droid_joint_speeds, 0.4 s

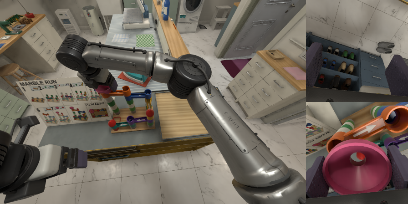R joints 99 -3 -85 65 86 -99 94, 581 88 311, 15 -8 -98, -46 -89 0, 82. L joints 108 55 -79 141 117 -98 89, 300 205 339, 0 0 -100, 0 -100 0, 94. Torso joints 399. Base. Head -18 57. Camera 226 -21 654, 51 -17 -84, -31 -95 0

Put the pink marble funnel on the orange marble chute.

[-0.03, -0.26, -0.02, -0.51, -0.07, 0.06, -0.25, 0.23, 0.00, 0.00, 0.00, 0.00, 0.00, 0.00, 0.00, 0.00, 0.000, 0.000, 0.000, 0.000, 0.00, 0.00]
